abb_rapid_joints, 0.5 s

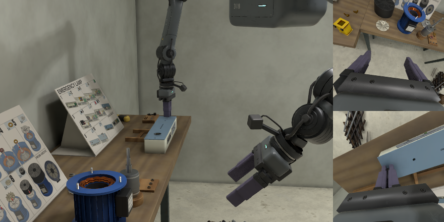R joints 25 93 -103 96 -12 -3 137, 96 -604 895, 0 0 -100, 73 68 -1, 8. L joints -8 65 -9 85 -41 14 -135, 466 464 1012, 54 -48 -69, -58 -81 11, 94. Torso joints 629. Base. Camera 974 1170 1383, -43 -87 -23, -90 45 -2
T_ROB_R: MoveAbsJ [24.6,93.4,-102.6,95.5,-12.2,-2.6,137.0], vmax, fine, tool0;
T_ROB_R: g_MoveTo 7.8;
T_ROB_L: MoveAbsJ [-8.5,65.2,-8.9,85.0,-41.4,14.3,-134.5], vmax, fine, tool0;
T_ROB_L: g_MoveTo 94.0;
Set_torso [629.2];
Set_base [0.0,0.0,0.0];

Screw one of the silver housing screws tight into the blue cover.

T_ROB_R: MoveAbsJ [24.4,93.4,-102.6,95.6,-11.8,-2.6,160.8], vmax, fine, tool0;
T_ROB_R: g_MoveTo 22.8;
